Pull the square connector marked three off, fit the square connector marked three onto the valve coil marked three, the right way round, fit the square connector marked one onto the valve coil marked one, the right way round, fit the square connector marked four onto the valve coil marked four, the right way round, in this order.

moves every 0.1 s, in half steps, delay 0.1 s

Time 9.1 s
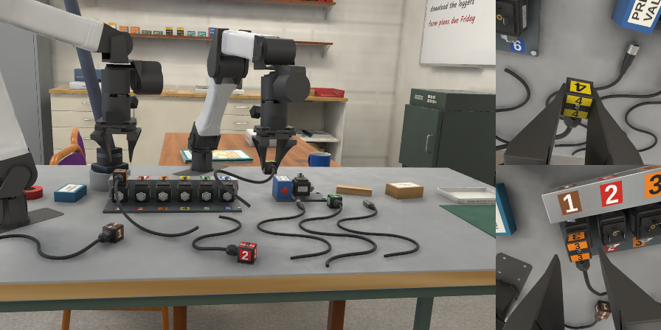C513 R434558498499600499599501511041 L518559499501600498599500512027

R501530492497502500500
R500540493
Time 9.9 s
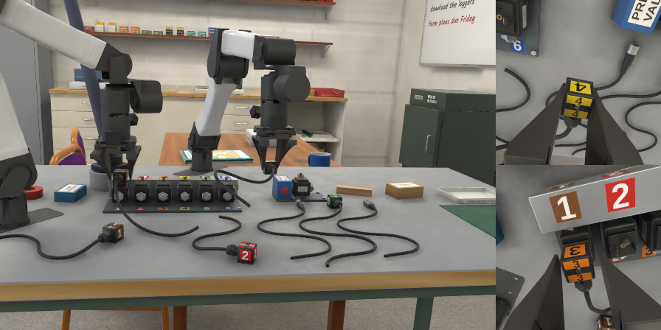C513 R434568497499600498600501510041 L518559499501600498599500512027

R500504497498502501460
hold
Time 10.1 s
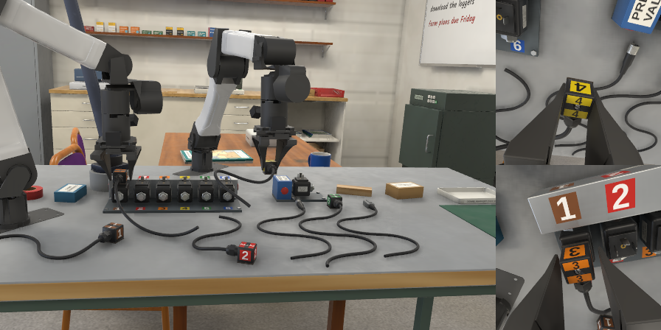C513 R434568497500600498600501510041 L518559499501600498599500512027

hold
hold
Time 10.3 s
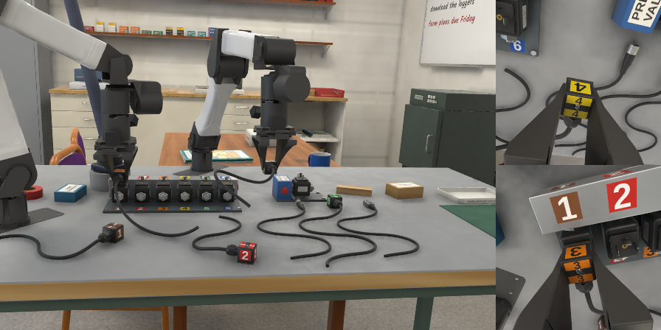C513 R434568497499600498600501510027 L518559499501600498599500512027

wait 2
R502494499500500497500
R503484500502500496500
R504476502504500495500
R505470504505500494500
R506464505
R509460506506500491500
R509456506507500490500
R508452507
R508448507
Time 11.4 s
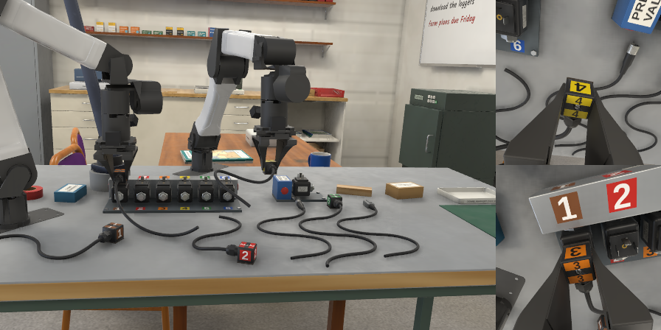C513 R434568497499600498600501510027 L518559499501600498599500512027

R508448507509500489500
hold
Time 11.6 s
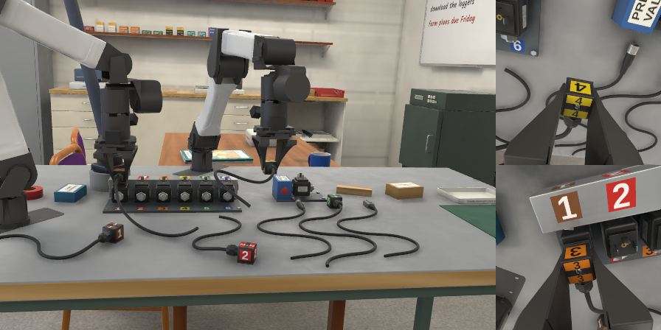C513 R434567497499600498600501510027 L518559499501600498599500512027

R509456509
hold
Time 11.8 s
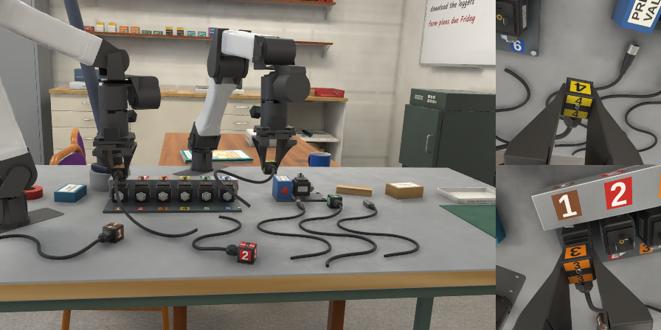C513 R434565497502600500600498509027 L518559499501600498599500512027

hold
hold
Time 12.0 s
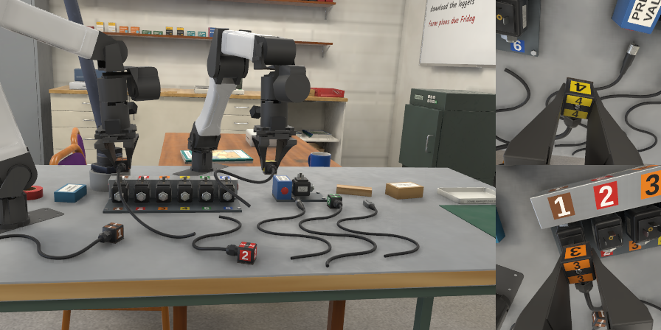C513 R436561498505600502599495509027 L518559499501600498599500512027

R510492500
R532486504500500503500
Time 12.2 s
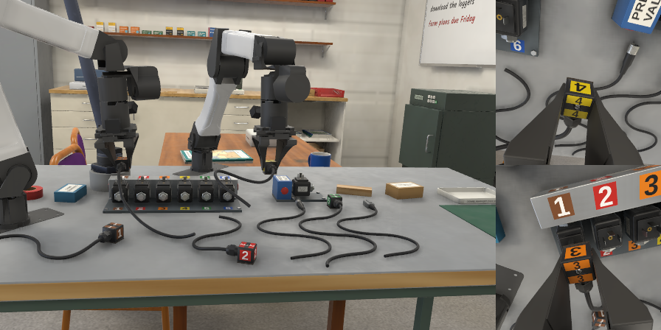C513 R436561498505600502599495509027 L518559499501600498599500512027

R560486508498500504500
R578490512498500507500
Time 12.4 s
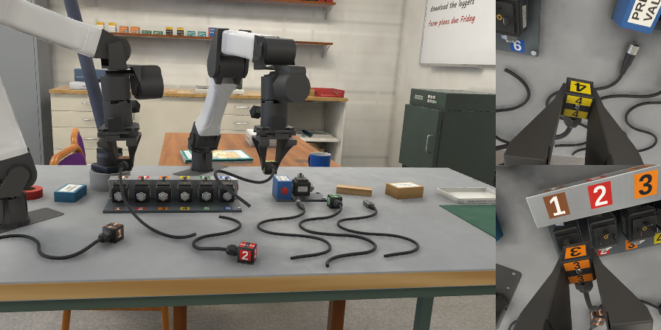C513 R438560498504600501599496509027 L518559499501600498599500512027

R583498512498500507500
R576506509498498507500
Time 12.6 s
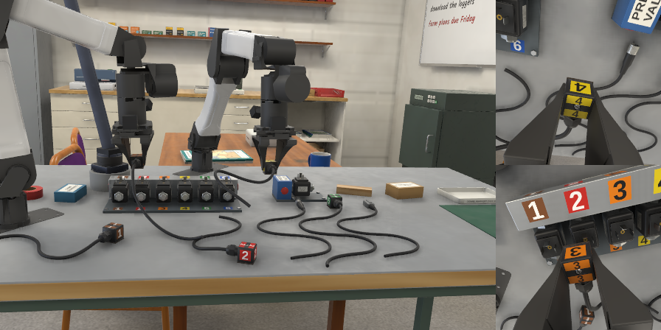C513 R446559499502600500600498509027 L518559499501600498599500512027

R554514506
R535518504
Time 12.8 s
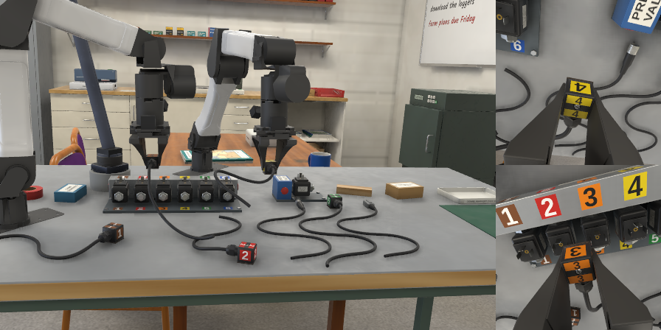C513 R453560500499600499600501509027 L518559499501600498599500512027

R516512501
R510504500500500500500
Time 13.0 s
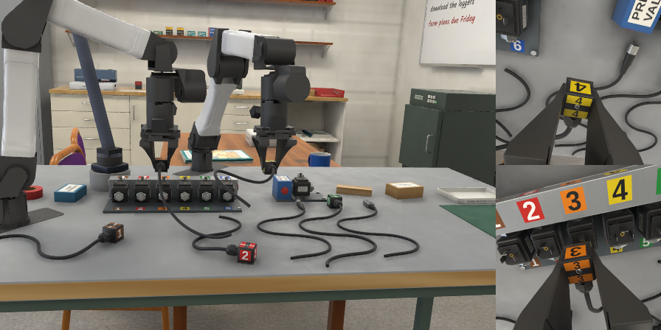C513 R457562500498600499600502510027 L518559499501600498599500512027

hold
hold
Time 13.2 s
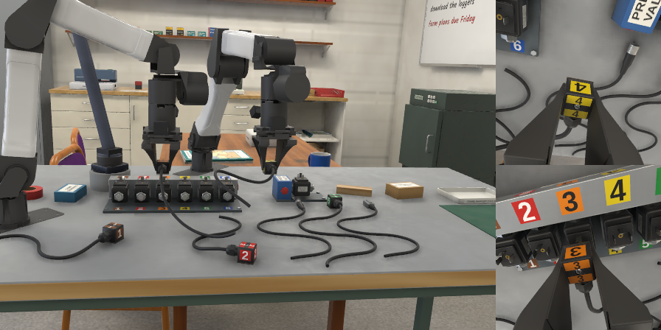C513 R457562500498600499600502509027 L518559499501600498599500512027

hold
R501506502
R498510501500498500500
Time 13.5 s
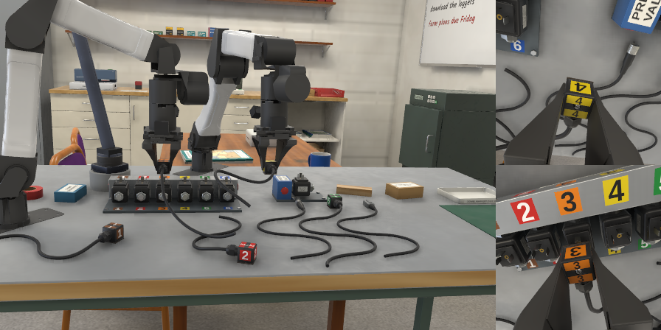C513 R458562500498600499600502510027 L518559499501600498599500512027

R498512501
R500510500
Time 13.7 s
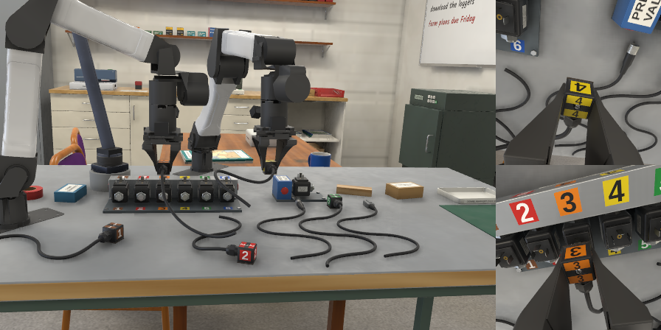C513 R457563500498600499599502510027 L518559499501600498599500512027

hold
hold
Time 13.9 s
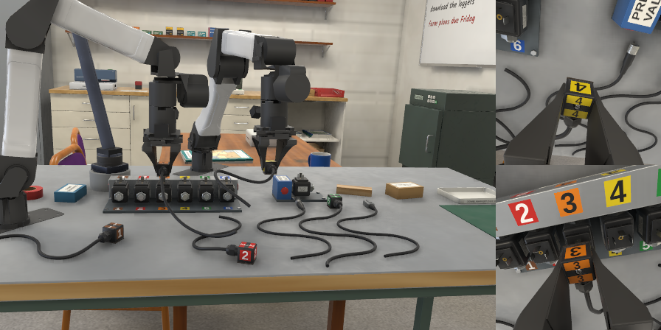C513 R457564500498600499599502510027 L518559499501600498599500512027

hold
R501504502
R501508502499500498500
R503508500
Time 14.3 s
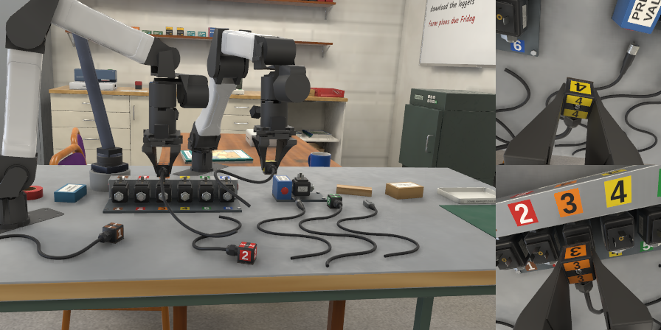C513 R457564501498600499599502510027 L518559499501600498599500512027

R502508499
R503506500
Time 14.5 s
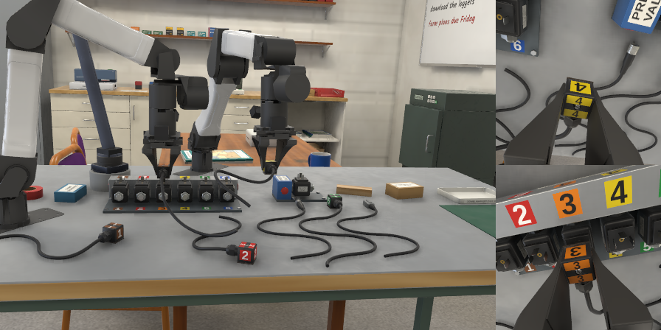C513 R458565500498600498599502510027 L518559499501600498599500512027

R501508502
R502510499
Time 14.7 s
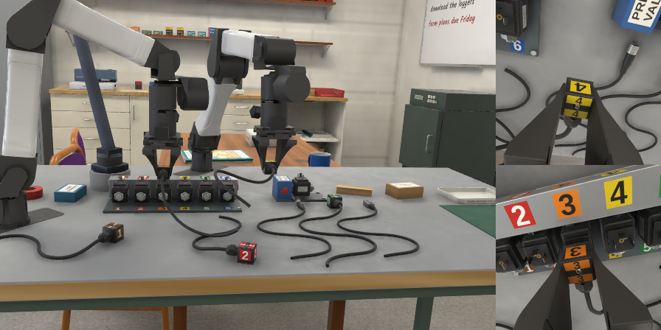C513 R458565500499600498599502510027 L518559499501600498599500512027

R501510502
R501510502
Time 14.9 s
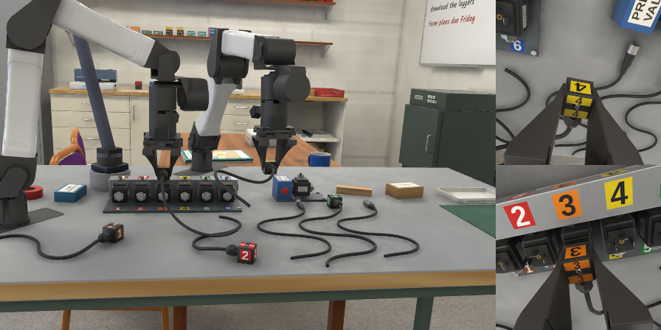C513 R458566500499600498600502510027 L518559499501600498599500512027

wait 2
R493522490494500505500
R485534483490500510500
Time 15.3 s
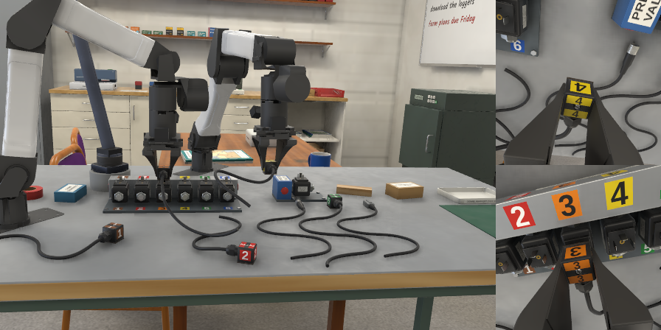C513 R458566500499600498600502510027 L518559499501600498599500512027

R478548476485498513500
R469562471481498519500
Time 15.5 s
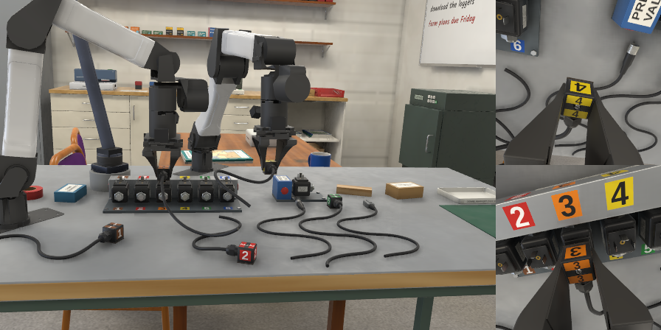C513 R458567500498600498599502510027 L518559499501600498599500512027

R463570463476500522500
R454580457474498526500
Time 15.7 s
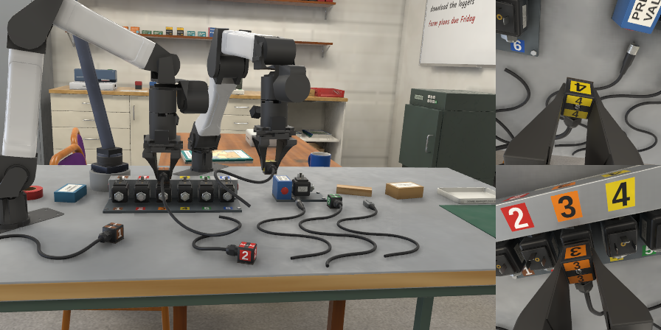C513 R458567500499600497599502510027 L518559499501600498599500512027

R448588449470498530500
R443594445469498532500
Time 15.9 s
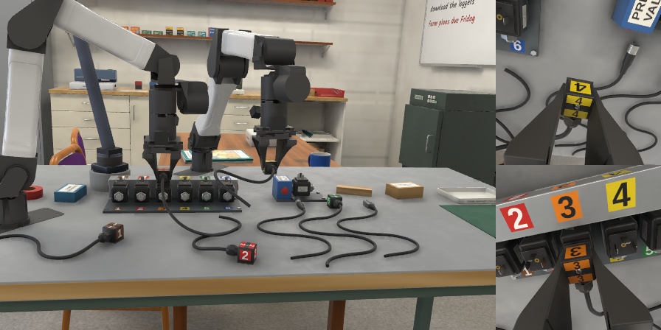C513 R458568500499600497599502510027 L518559499501600498599500512027

R443588442468498531500
R447582447470498530500
R459566458476500525500
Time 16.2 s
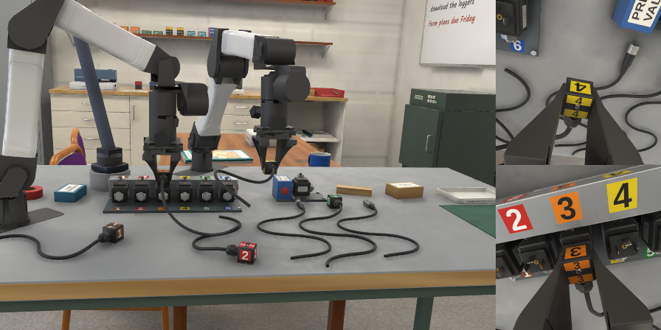C513 R458568501499600499599501510027 L518559499501600498599500512027

R473548470483500517500
R483528483490500510500
R494508495497500502500
R504486505505500496500
R512468513510500490500
R513466515
R515466514509500489500
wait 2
R509480506505500494500
R503494500500500497514
R501494502499500498500
R503494500
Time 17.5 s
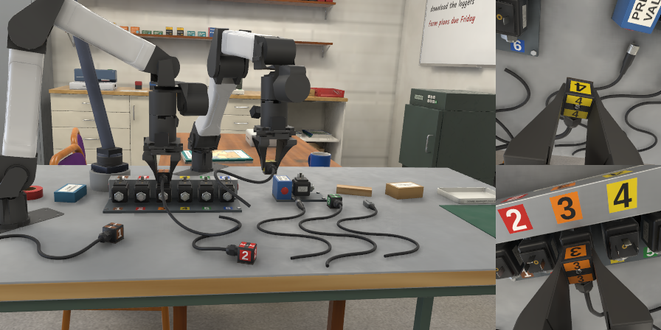C513 R458568501499600498599501510029 L518559499501600497599500512027

R501496502502500499500
R500496500
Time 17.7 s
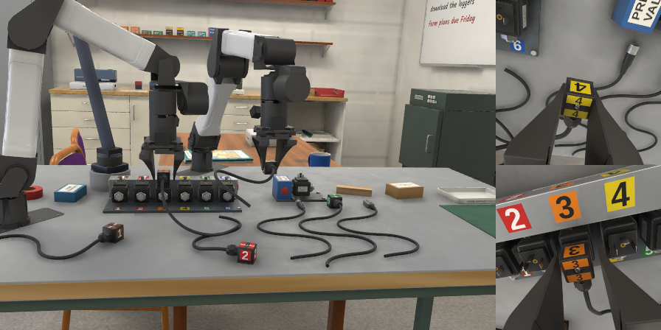C513 R458568500499600498600501510041 L518559499501600498599500512027

R499482498
R498466494
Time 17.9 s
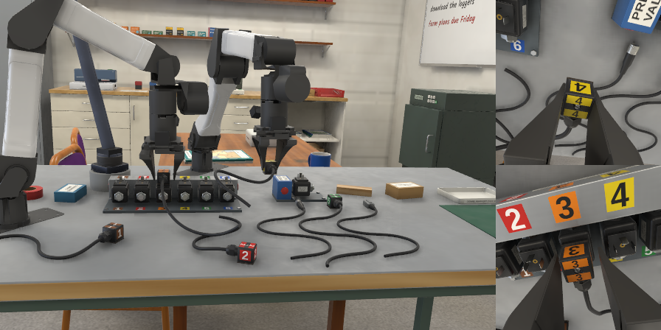C513 R458567500499600498600501510041 L518559499501600497599500512027

R497450480500502500500
R494446458500506500500
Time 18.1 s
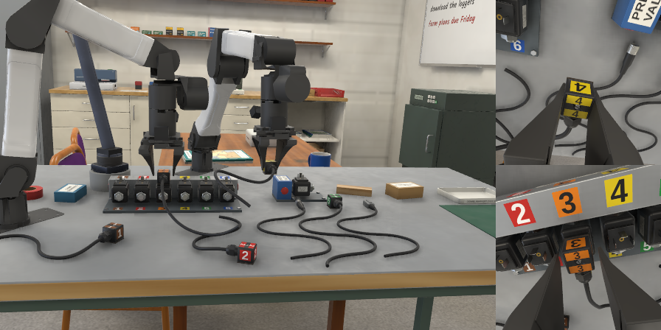C513 R458564499499600498600501510041 L518559499501600497599500512027

R484464423502516499500
R475490397502526499497
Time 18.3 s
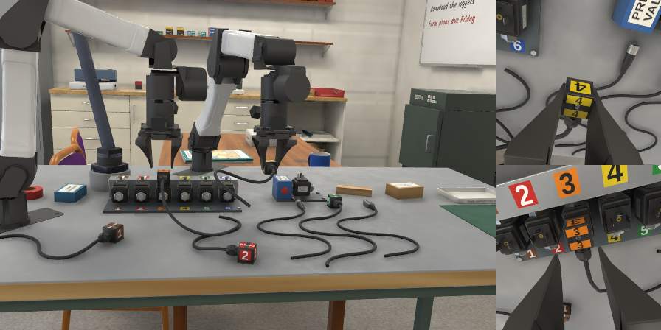C513 R457559494499600498600501507041 L518559499501600497599500512027

R470508381501534502500
R468514378501536502500
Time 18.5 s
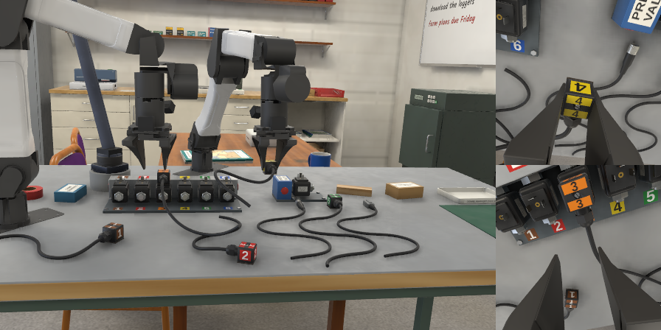C513 R455559483499600498600501496038 L518559499501600497599500512027

R465518377501536502500
R461520382501534502500
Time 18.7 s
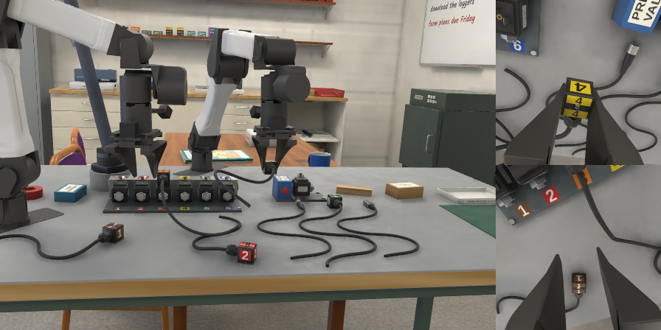C513 R452560470498600498599501483038 L518559499501600498599500512027

R467526393501530502500
R472530407501524502500
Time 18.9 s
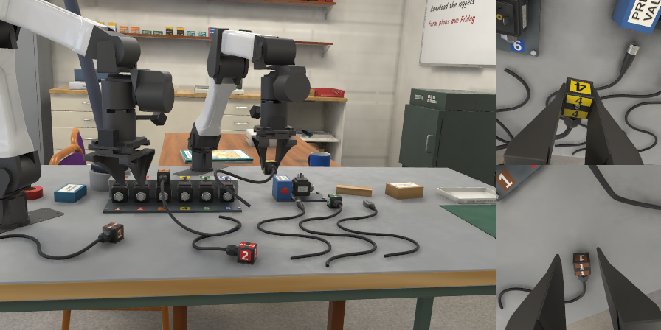C513 R448563459498600498596502471038 L518559499501600498599500512027

R480534435503514500500
R487534465503506500500
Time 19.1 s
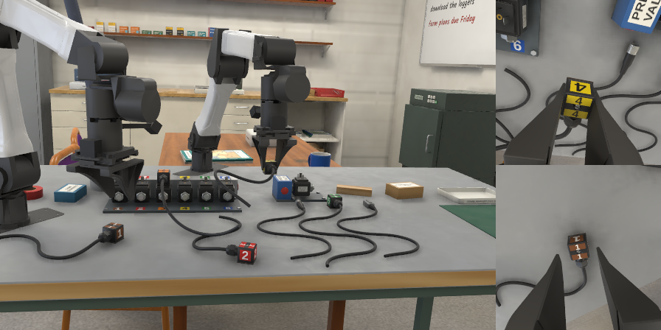C513 R446566450497600499593502464038 L518559499501600498599500512027

R493526488
hold
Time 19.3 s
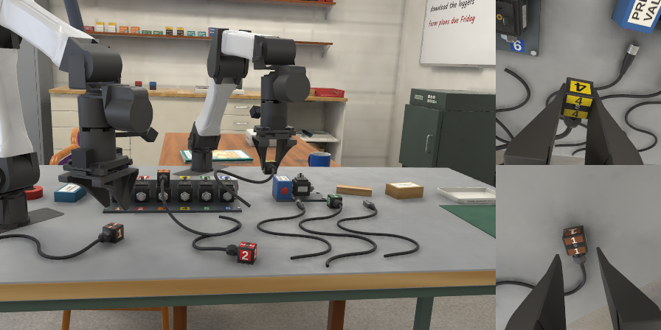C513 R445569447497600499593502463038 L518559499501600497599500512027

hold
R498502501
R498504501
R497518502500498500500
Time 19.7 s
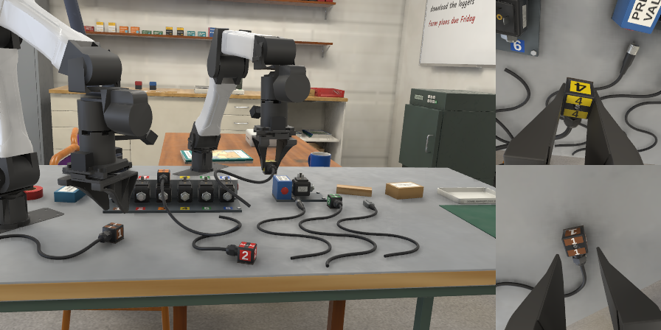C513 R445569447497600499593502463038 L518559499501600497599500512027

R494532502
R491546501500498503500
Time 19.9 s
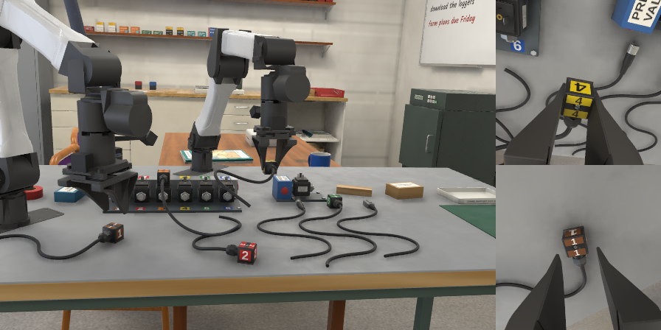C513 R445571447500600500592500462038 L518559499501600497599500512027

R494550502
R496546501
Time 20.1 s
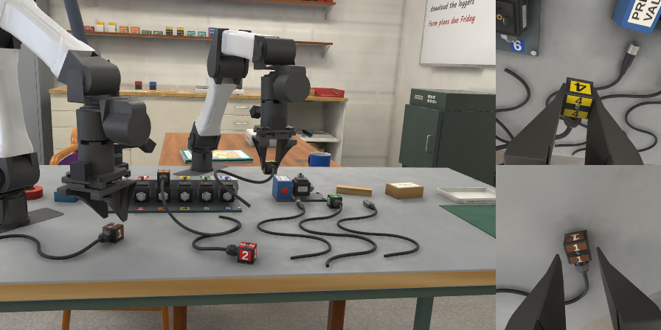C513 R444575447497600499593503464038 L518559499501600497599500512027

R497536502
R496522501
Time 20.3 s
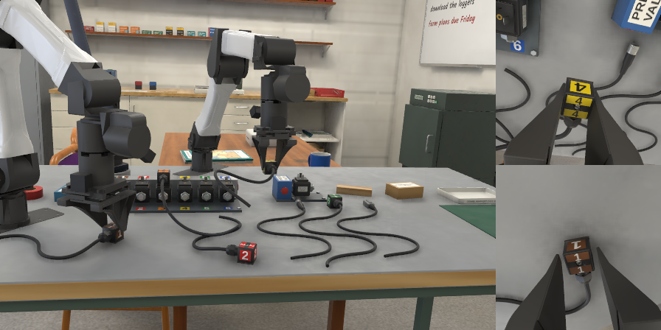C513 R444579447496600499593503464038 L518559499501600497599500512027

R497510500
R498504501500498500500
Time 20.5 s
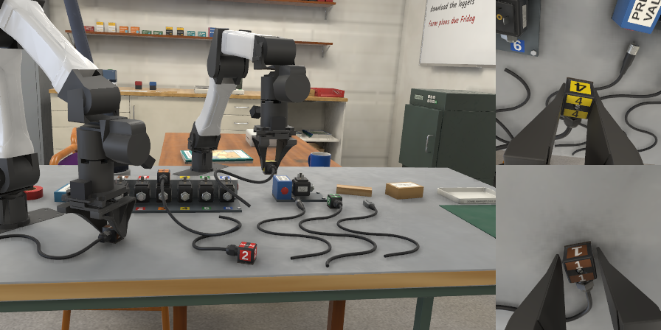C513 R443582447497600499593503464038 L518559499501600497599500512027

R498502501500498500462
hold
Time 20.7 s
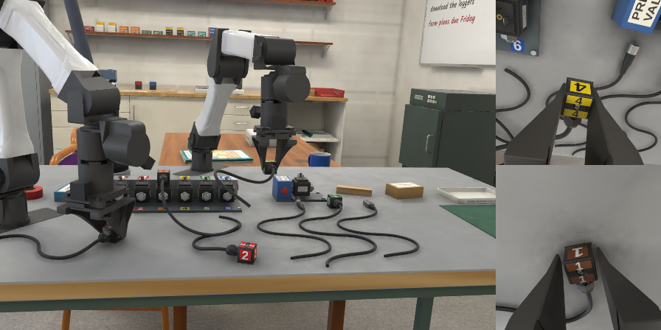C513 R443582447497600499593503464038 L518559499501600497599500512027

hold
hold
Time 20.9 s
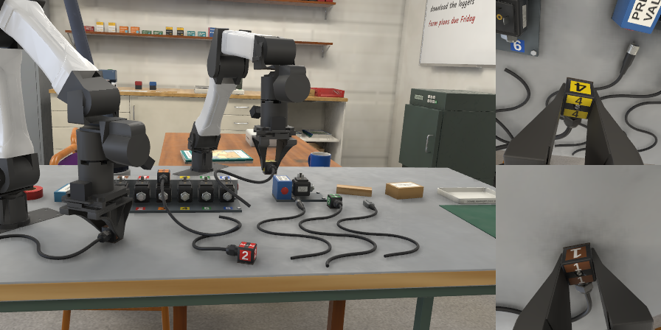C513 R443582447497600499593502464027 L518559499501600497599500512027

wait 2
R498484501
R498464504500498500500
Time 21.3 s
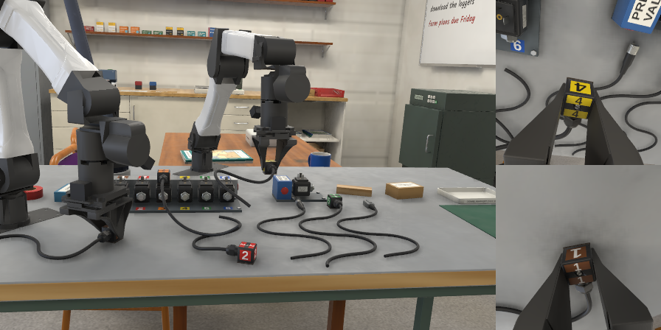C513 R443582447497600499593503464027 L518559499501600497599500512027

R499436506
R499418513499494498500
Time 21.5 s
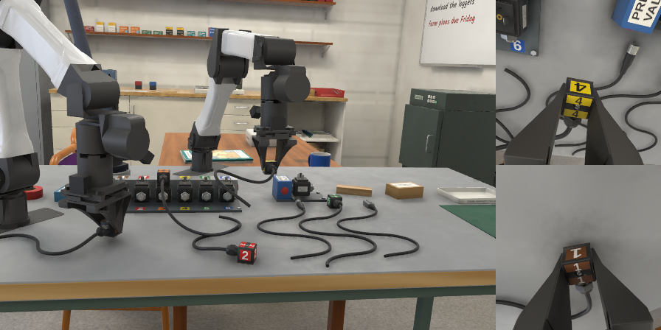C513 R443578448496600499593503465027 L518559499501600497599500512027

R495416538499486498500
R489428567499478498500
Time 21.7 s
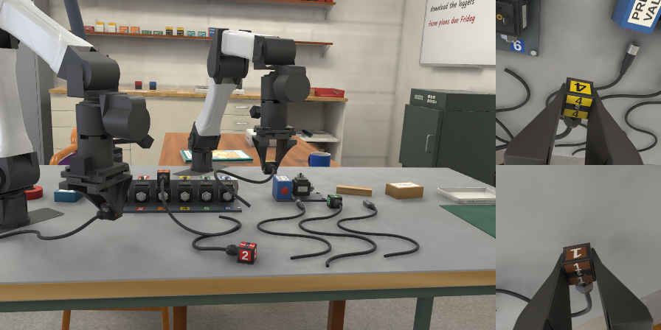C513 R443569450497600499594503467027 L518559499501600497599500512027

R481452590500472500500
R480472599500472500500
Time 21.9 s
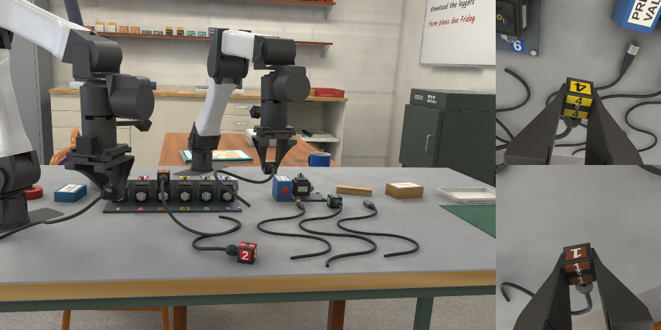C513 R442563457497600499597502476027 L518559499501600497599500512027

R480486601500472500500
R479492604499470498500
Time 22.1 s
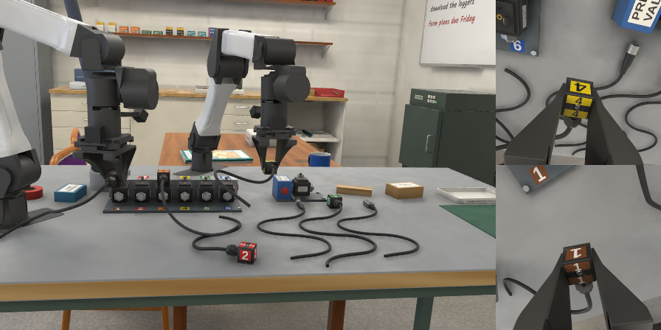C513 R440561467498600499599502486027 L518559499501600497599500512027

R476494604500470500500
R474492600500472500500
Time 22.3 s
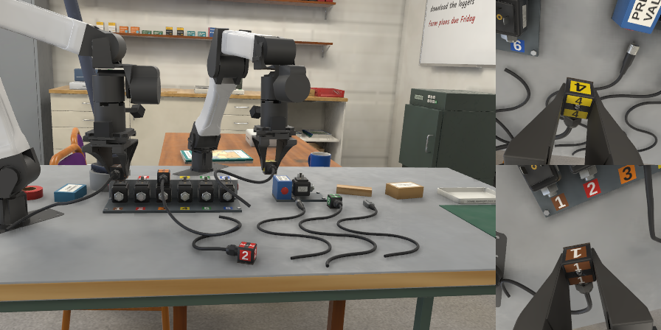C513 R439560478499600499600501497027 L518559499501600497599500512027

R477494591500478500500
R483498579499486498500
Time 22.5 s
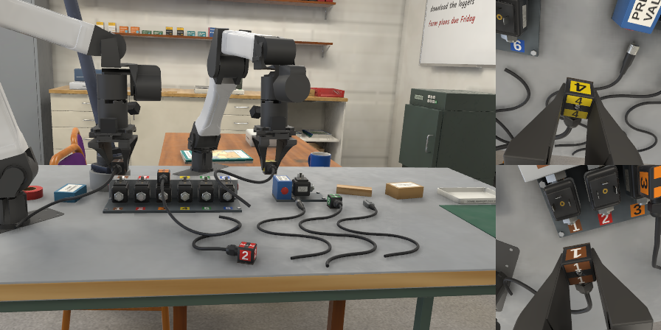C513 R436560488499600499600501506027 L518559499501600497599500512027

R488508555
R493514535500498500500
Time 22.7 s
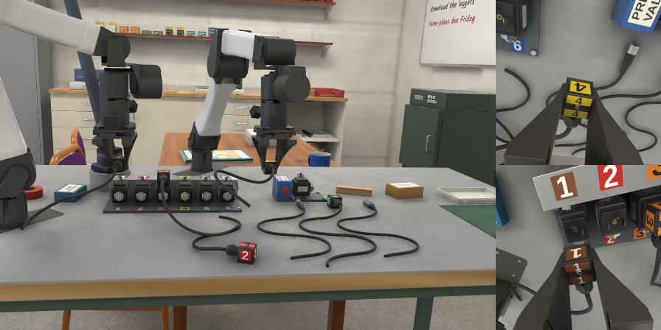C513 R434560495499600498599501510027 L518559499501600497599500512027

R497510517
hold
